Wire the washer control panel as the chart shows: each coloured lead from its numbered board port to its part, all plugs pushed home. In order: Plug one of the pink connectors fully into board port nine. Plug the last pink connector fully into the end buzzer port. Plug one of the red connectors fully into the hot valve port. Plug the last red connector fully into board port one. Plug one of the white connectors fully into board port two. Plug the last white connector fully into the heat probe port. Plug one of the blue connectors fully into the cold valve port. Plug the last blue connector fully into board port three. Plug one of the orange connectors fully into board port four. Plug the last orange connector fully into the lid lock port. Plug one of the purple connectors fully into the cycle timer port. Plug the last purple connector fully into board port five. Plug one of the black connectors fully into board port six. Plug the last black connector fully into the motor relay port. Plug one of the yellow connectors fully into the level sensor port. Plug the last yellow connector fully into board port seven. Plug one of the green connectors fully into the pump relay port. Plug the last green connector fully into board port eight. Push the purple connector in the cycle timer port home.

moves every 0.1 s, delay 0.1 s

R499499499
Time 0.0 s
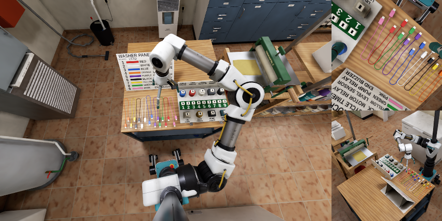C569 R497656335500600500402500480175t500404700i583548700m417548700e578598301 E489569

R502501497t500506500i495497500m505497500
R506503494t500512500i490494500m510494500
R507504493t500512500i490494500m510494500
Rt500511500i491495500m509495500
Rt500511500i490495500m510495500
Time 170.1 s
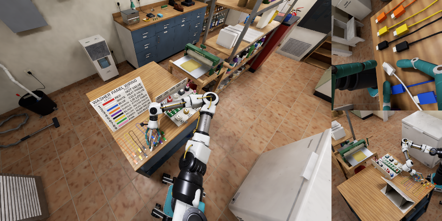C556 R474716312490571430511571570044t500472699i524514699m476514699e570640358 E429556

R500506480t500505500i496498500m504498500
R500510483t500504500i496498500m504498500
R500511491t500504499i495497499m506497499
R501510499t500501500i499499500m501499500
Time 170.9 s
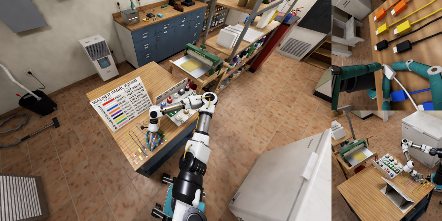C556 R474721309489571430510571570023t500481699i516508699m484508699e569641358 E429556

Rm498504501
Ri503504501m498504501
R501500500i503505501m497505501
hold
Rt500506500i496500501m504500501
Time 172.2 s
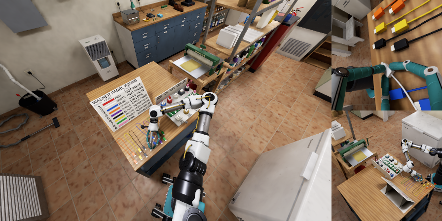C556 R474721310489571430511571570011t500491700i513505699m487504699e569641358 E429556

Rt500507496i486495495m514495495
Rt500512494i479491492m521491492
Rt500513494i478490491m522490491
Rt500511496m522491491
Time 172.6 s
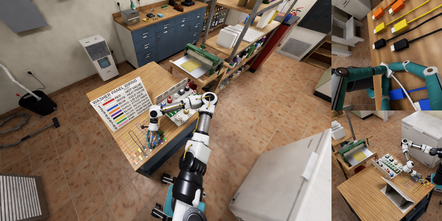C556 R474722310489571430511571570008t500494698i512504699m488504699e569641358 E429556

hold
R501498499
R501489499i478492491
R502477500501499502500
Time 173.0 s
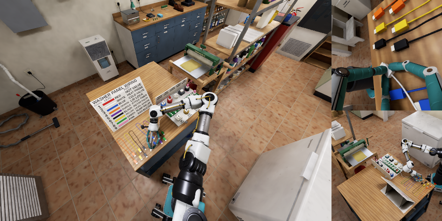C556 R474721310489570430511571570007t500495697i512504699m488504699e569641358 E429556

R505459507503495508500
R510444515505489516500e524483486
R515433525508482525500t500508498m523492491
R519426532510477530500
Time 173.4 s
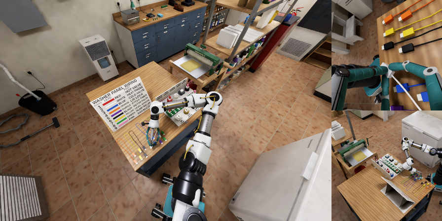C556 R475709313487572432499569573006t500496697i511504699m488504699e573637356 E429556

R521424535511474533500
R523422536513472533500
R523422537514471533500
R524423538515471532500i478493491m523493491
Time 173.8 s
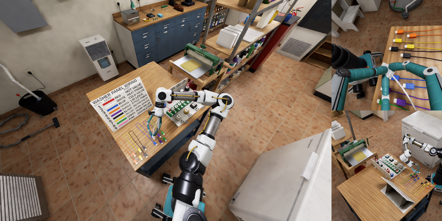C556 R481686325479574436457551574006t500496698i511504699m488504699e584632349 E429556

R527428539516470532500e511514496
R531436540517469531500e508518499
R537447541519469531500
R543458542520469530500
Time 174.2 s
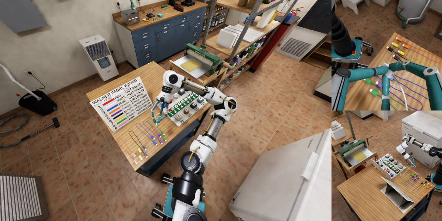C556 R489664338472576442422517560006t500496698i511505699m488504699e589635346 E429556

R549470544521468529500
R555481545521468527500t500507497i478493491m523494491
R561494548522467526500e519511486
R566503549523467525500e525498478
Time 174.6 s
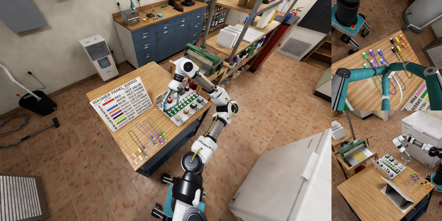C556 R503655353466578448407479529006t500496698i512505699m488505699e594640344 E429556

R569510549524467524500e527485472
R569513548524467523500t500506498i477494491m524494491e525478470
R568518547524468521500e519476474
R565524546524469519500e513476478
